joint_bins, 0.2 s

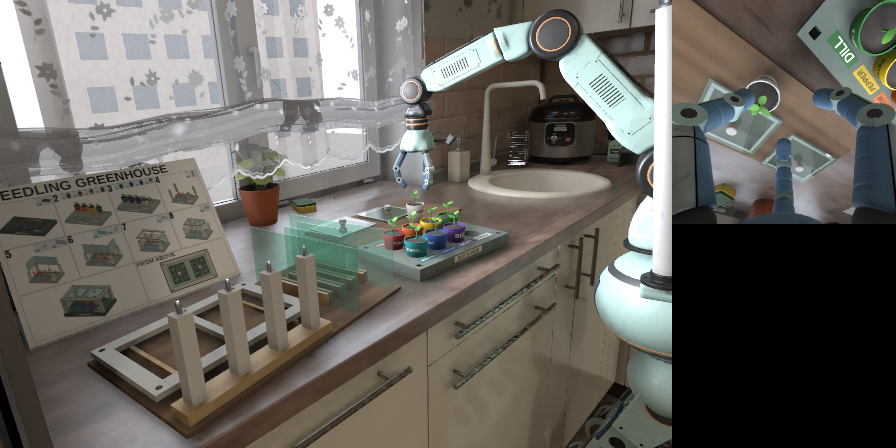R joints -16 28 79 -1 68 -82, 534 147 129, -1 0 -100, -14 99 0, 64, tips 0 -40 147, 34 20 147, -35 20 146. Torso joints 304. Base. Camera -251 1159 397, 72 -63 -28, -67 -74 -7

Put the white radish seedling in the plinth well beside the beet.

134 139 112 129 133 121 115 128 128 128 128 128 128 128 128 128 128 128 128 128
